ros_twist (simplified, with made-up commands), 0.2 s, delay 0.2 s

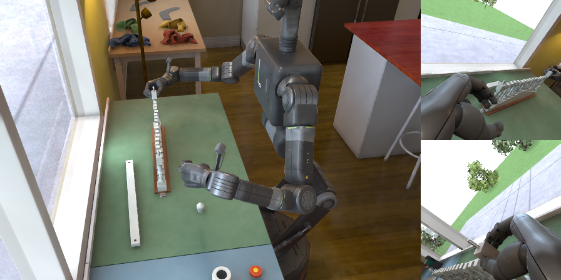R 494 -353 1001, 1 100 -7, 100 -1 1, 17, tips 16 32 124, 24 64 125, 6 64 125, -10 43 56, -22 42 51. L 372 293 1076, -22 -84 -50, -97 25 0, 30, tips 15 -25 124, 23 -69 125, 6 -69 125, -10 -40 66, -21 -39 59. Base. Camera 475 1252 1893, -12 -80 -59, -99 16 0

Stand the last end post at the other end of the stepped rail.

right_twist: {linear: {x: -0.003, y: 0.003, z: -0.024}, angular: {x: -0.02, y: -0.01, z: -0.01}}
right_gripper: {position: 0.002}
right_thumb: {thumb_x: 0.000, thumb_y: 0.000, thumb_z: 0.000}
right_index: {index_x: 0.000, index_y: 0.000, index_z: 0.000}
right_middle: {middle_x: 0.000, middle_y: 0.000, middle_z: 0.000}
right_ring: {ring_x: 0.000, ring_y: 0.000, ring_z: 0.000}
right_little: {little_x: 0.000, little_y: 0.000, little_z: 0.000}
left_twist: {linear: {x: 0.000, y: 0.000, z: 0.000}, angular: {x: 0.00, y: 0.00, z: 0.00}}
left_gripper: {position: 0.029}
left_thumb: {thumb_x: 0.000, thumb_y: 0.000, thumb_z: 0.000}
left_index: {index_x: 0.000, index_y: 0.000, index_z: 0.000}
left_middle: {middle_x: 0.000, middle_y: 0.000, middle_z: 0.000}
left_ring: {ring_x: 0.000, ring_y: 0.000, ring_z: 0.000}
left_little: {little_x: 0.000, little_y: 0.000, little_z: 0.000}
cmd_vel: {linear: {x: 0.000, y: 0.000}, angular: {z: 0.00}}
